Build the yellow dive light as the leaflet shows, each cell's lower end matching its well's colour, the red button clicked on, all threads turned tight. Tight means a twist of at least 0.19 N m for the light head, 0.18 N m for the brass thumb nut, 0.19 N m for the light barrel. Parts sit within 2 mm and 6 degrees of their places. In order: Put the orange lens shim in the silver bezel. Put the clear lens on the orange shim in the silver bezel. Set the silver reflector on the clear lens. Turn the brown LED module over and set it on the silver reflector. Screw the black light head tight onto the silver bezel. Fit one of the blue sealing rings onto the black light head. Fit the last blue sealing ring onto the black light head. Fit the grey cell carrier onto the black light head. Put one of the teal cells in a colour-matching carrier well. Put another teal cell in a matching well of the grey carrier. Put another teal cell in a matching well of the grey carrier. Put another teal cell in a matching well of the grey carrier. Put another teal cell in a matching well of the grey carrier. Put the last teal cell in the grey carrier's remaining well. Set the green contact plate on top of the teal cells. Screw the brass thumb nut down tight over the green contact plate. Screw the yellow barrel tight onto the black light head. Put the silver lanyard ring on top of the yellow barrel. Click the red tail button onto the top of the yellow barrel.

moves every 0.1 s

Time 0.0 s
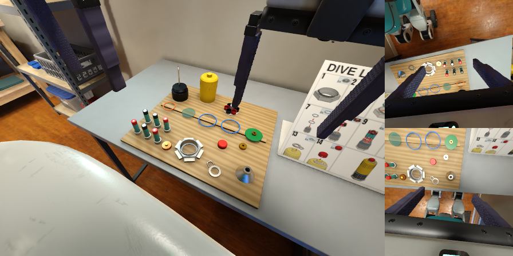C548 R538546298500600500585500448128e589491245 L453539320500600500415500553128e391490283 E532548

hold
R500498500 L500498500
R500492500e500492500 L500492500e500492500
R500484500e500483500 L500484500e500483500
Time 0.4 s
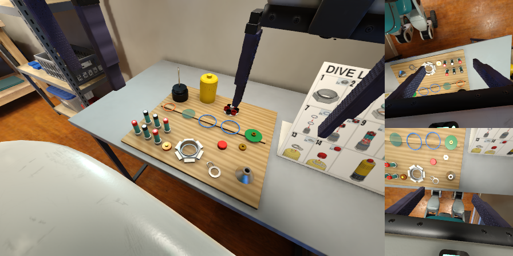C548 R538545298500600500585500448128e589492245 L453539320500600500415500553128e391491283 E532548

R500478500e500478500 L500478500e500478500
R500474500e499477500 L500474500e501477499
R500475500e499478500 L500475500e501478499
R500479500e500480500 L500479500e500480500
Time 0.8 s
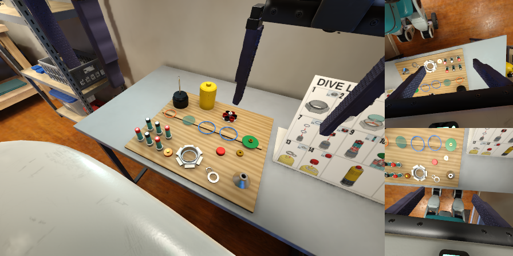C548 R538544298500600500585500448128e589491245 L453537320500600500415500553128e391491283 E532548

R500481500e500480500 L500481500e500480500
R500480500e500480500 L500480500e500480500
R500481500e500480500 L500481500e500480500
R500483500e501481500 L500483500e499481501
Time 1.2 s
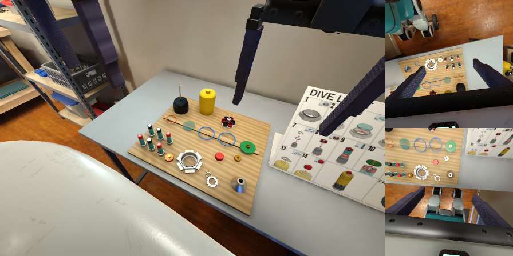C547 R538544298500600500585500448128e589491245 L453538320500600500415500553128e391491283 E532548

R500488500e502483501 L500487500e498484501
R500494500
R500499500
hold
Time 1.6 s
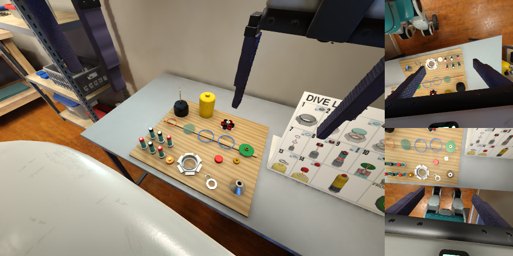C548 R538546298500600500585500447128e589491245 L453539320500600500415500553128e391490283 E532548

hold
hold
hold
B500500505
B500500512
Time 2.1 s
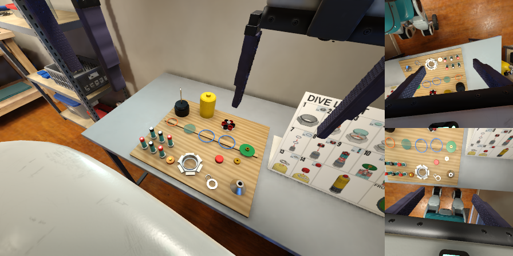C548 R538546298500600500585500448128e589491245 L453539320500600500415500553128e391490284 E532548

B500500521
R499500500 B500500530
L499500500 B500500538
B500500546
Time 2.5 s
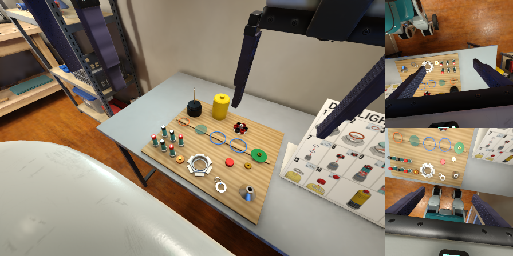C548 R538546298500600500585500448128e589491243 L453539320500600500415500552128e392490285 E532548

B500500553
B500500559
L499500499 B500500564
B500500569
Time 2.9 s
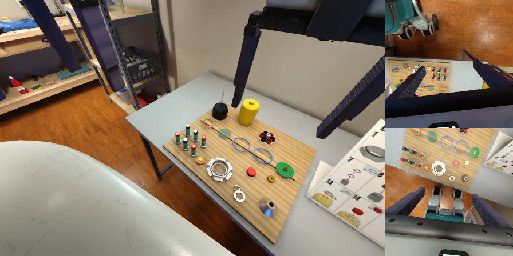C548 R538546298500600500585500448128e590491243 L453539320500600500415500553128e392491286 E532548

R499500500 B500500573
B500500577
B500500579
B500500579
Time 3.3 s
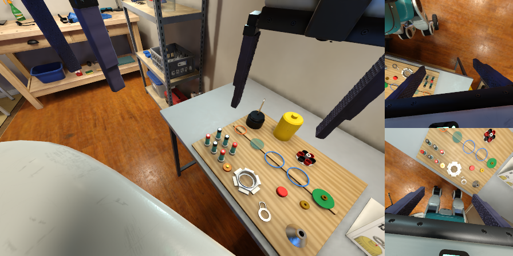C548 R537546298500600500585500448128e590491242 L453539320500600500415500553128e392491286 E532548

B500500579
B500500579
B500500577
B500500574
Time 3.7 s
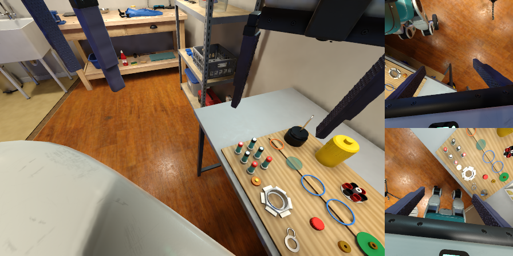C548 R537546298500600500585500448128e590491243 L453539320500600500415500553128e392491286 E532548

B500500570
B500500566
B500500560
B500500554
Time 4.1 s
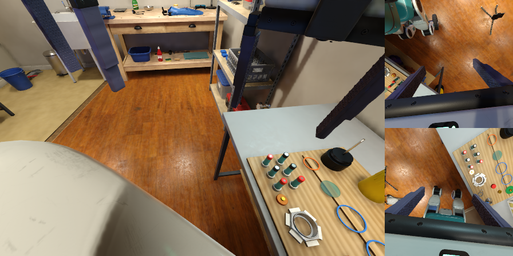C548 R537546298500600500585500448128e589491243 L453539320500600500415500553128e392491285 E532548

B500500547
B500500540
R501500500 L501500500 B500500532
B500500523
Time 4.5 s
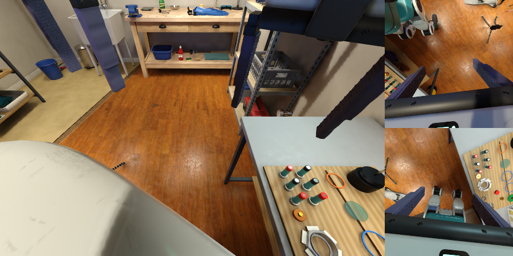C548 R538546298500600500585500448128e589491244 L453539320500600500415500553128e391491284 E532548

B500500515
R501500500 L501499501
B507500501
L501500500 B521500499
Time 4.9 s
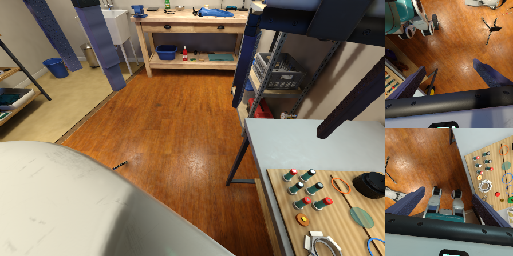C547 R538546299500600500585500448128e589491245 L454539320500600500415500553128e391490283 E532548

B535500500
B547500500
B554500501
B557500501
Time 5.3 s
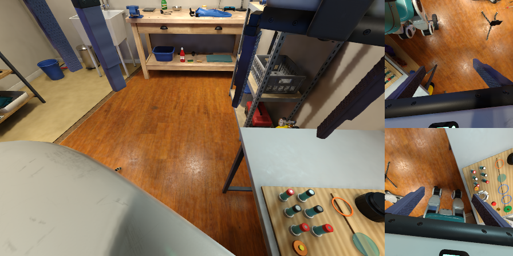C547 R538546298500600500585500447128e587491242 L454539320500600500415500553128e389490281 E532548

R500500500 B554500500
B546500500
B535500500
B521500500
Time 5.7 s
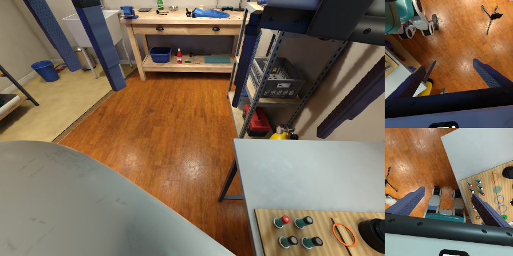C548 R538546298500600499585500448128e588491244 L454539320500600500415500553128e390490282 E532548

B507500499
B499500494
B498500485
B500500474
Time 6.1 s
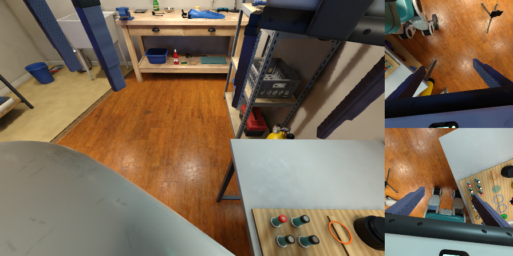C547 R538546298500600500585500448128e589491247 L454539320500600500415500553128e390490283 E532548

B501500464
R502500500 B501500456
B500500449
L501500500 B500500442
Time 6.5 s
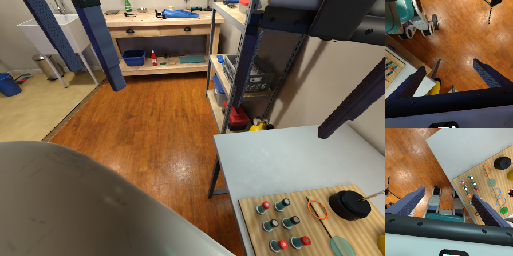C548 R538546298500600500585500448128e589491247 L454539320500600500415500553128e389490281 E532548

B500500435
B500500430
B500500427
B500500424
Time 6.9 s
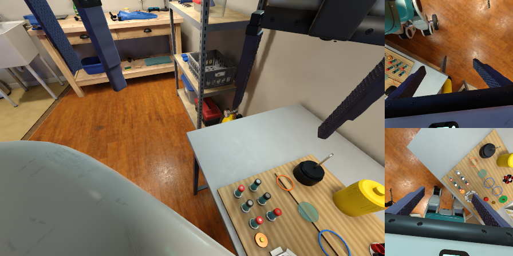C548 R538546298500600500585500448128e588491248 L454539320500600500415500553128e389490280 E532548

B500500422
B500500422
B500500423
B500500425
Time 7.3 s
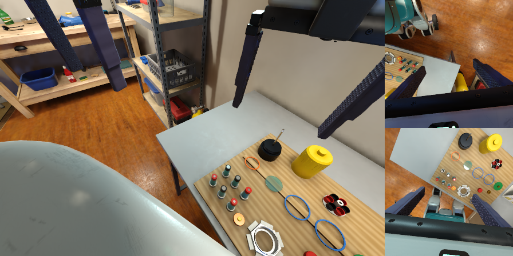C548 R538546298500600500585500448128e588491248 L454539320500600500415500553128e389490280 E532548

B500500428
B500500433
B500500439
B500500446
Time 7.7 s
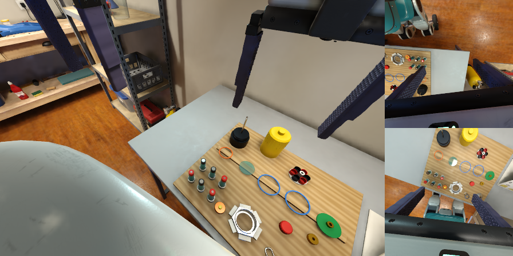C548 R538546298500600500585500448128e589491247 L454539320500600500415500553128e390490281 E532548

B500500453
B500500461
B500500470
R499500500 L499500500 B500500480
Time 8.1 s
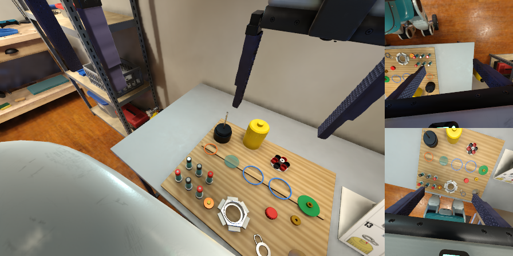C548 R538546298500600500585500448128e589491246 L454539320500600500415500553128e390490283 E532548

B500500490
L499500500
hold
hold
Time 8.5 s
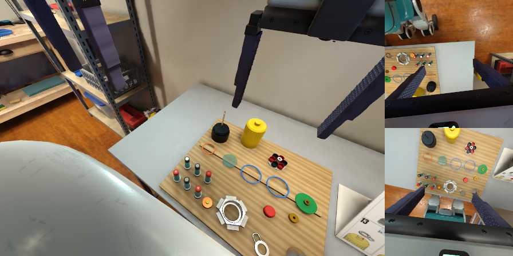C548 R538546298500600500585500448128e589491245 L454539320500600500415500553128e391490283 E532548

hold
E498500
E481504
E451511
E419518
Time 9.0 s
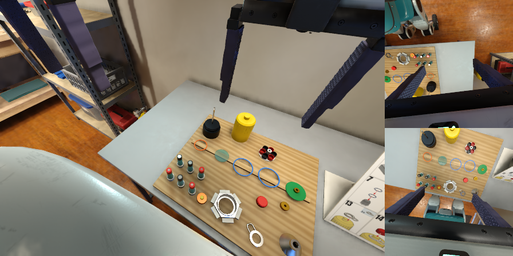C549 R530545302500600500591500458128e587490256 L443538314500600500409500542128e385490270 E525549

E398522
E397522
E416518
E448511
